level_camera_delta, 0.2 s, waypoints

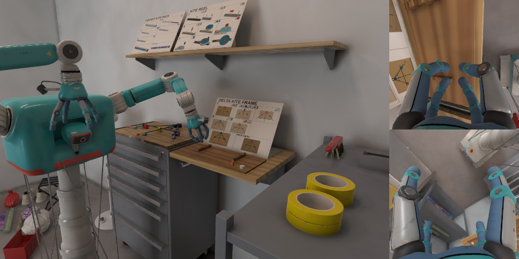R -372 162 756, 0 100 0, 59 0 81, 126, tips 0 -73 123, 72 0 123, 0 72 123, -72 0 123. L 34 325 1154, 36 92 17, -3 19 -98, 25, tips 0 19 123, 19 0 123, 0 -19 123, -19 0 123. Base. Camera 431, 0 24 97, 100 0 0

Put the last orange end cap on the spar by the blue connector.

R500500501500500500500t500500500m500500500 L543505458538575501501t500500500i500500500m500500500r500500499 B501500500
